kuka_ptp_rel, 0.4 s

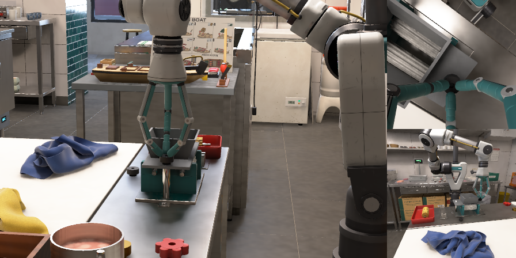R joints 129 4 -112 94 -58 71 156, 425 145 961, 1 1 -100, -21 98 0, 10, tips 0 -11 199, 9 8 199, -11 5 199. Torso joints 266. Base. Camera 83 1391 1309, 22 -95 -23, -97 -23 2

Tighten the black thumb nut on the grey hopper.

PTP_REL {A1 2.43, A2 1.69, A3 2.23, A4 0.59, A5 0.73, A6 2.06, A7 -2.56}
GRIP(37.4)
SET_thumb({thumb_x 0.0, thumb_y -12.6, thumb_z 1.5})
SET_index({index_x 10.3, index_y 3.1, index_z 0.7})
SET_middle({middle_x -8.2, middle_y 6.2, middle_z 0.9})
